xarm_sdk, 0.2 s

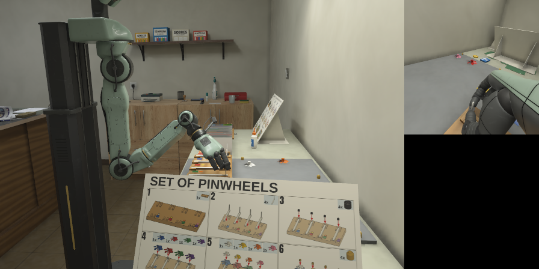R 506 -51 72, 45 8 -89, 30 -95 7, 2, tips 23 40 129, 25 68 131, 8 54 76, -14 51 68. Base. Camera 476 -1281 498, -5 97 -22, 100 5 -2
arm.set_servo_cartesian([506.2, -50.8, 72.0, 175.8, -26.6, 19.6])
arm.set_gripper_position(13)
arm.move_thumb(23.2, 40.0, 128.6)
arm.move_index(25.0, 67.5, 130.6)
arm.move_middle(8.3, 54.3, 76.1)
arm.move_ring(-13.6, 51.5, 68.1)
base.move(0.0, 0.0, 0.0)

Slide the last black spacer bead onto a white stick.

arm.set_servo_cartesian([506.3, -50.8, 66.9, 175.8, -26.7, 19.6])
arm.set_gripper_position(0)
arm.move_thumb(23.0, 44.2, 126.4)
arm.move_index(25.6, 63.5, 128.6)
arm.move_middle(8.3, 54.3, 76.0)
arm.move_ring(-13.6, 51.5, 68.2)
base.move(0.2, 0.0, 0.0)
